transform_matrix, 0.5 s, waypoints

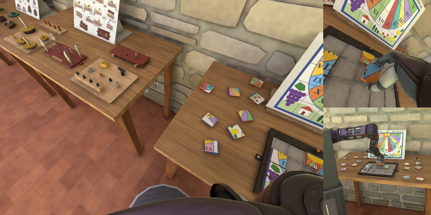R 91 -566 908, -1 0 -100, 42 -91 0, 52, tips 13 5 105, 20 69 105, 5 70 105, -8 36 48, -18 34 43. Base. Camera 118 -17 1430, 55 -11 -83, -19 -98 0
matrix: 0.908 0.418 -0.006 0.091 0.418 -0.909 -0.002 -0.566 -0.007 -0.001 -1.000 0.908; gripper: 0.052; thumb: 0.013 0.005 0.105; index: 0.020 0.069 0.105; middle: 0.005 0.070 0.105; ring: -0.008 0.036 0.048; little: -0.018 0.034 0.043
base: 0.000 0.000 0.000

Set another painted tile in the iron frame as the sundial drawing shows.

matrix: 0.727 0.686 -0.001 0.140 0.686 -0.727 0.000 -0.531 0.000 -0.001 -1.000 0.897; gripper: 0.037; thumb: 0.013 0.013 0.105; index: 0.020 0.065 0.105; middle: 0.005 0.065 0.105; ring: -0.009 0.035 0.047; little: -0.018 0.034 0.044
